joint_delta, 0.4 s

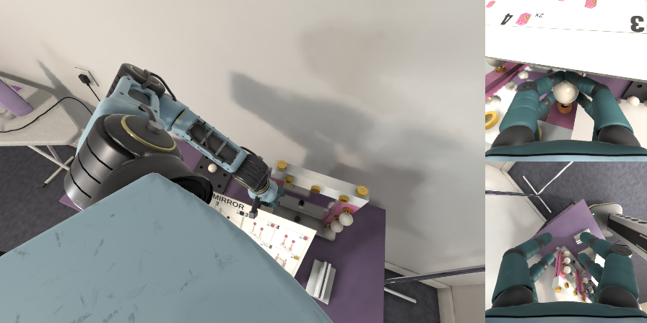R joints 68 57 -64 106 -99 101 51, 464 -261 1183, 0 0 -100, -100 9 0, 39, tips 18 -27 131, 19 28 131, -19 27 131, -19 -27 131. L joints 39 72 -88 128 28 -54 17, 339 223 964, 31 -11 -94, -48 84 -26, 0, tips 19 4 131, 19 -8 131, -19 -21 131, -19 20 131. Torso joints 915. Base. Head 52 56. Camera 97 56 1603, 34 44 -83, 79 -61 0

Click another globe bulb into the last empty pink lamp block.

R500500500499500500499499t500500500i500500500m500500500r500500500 L498490500493493497506500t500493497i500511495m500512496r500489497 B500500500 E499500
